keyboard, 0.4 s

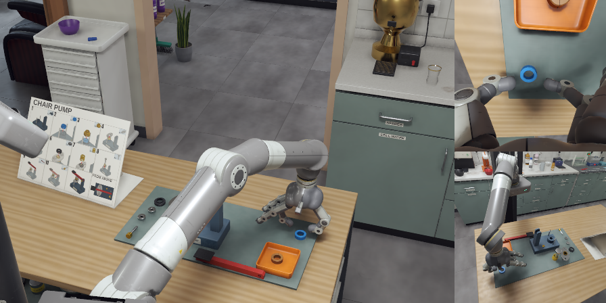R 220 1237 1431, -4 100 1, -93 -4 36, 47, tips 0 -37 158, 30 125 157, 0 34 160, -30 125 156. Camera 1285, 0 55 83, 100 1 0

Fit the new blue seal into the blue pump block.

> d1 f5 x2 thumb 0 2 0 middle 0 -3 0
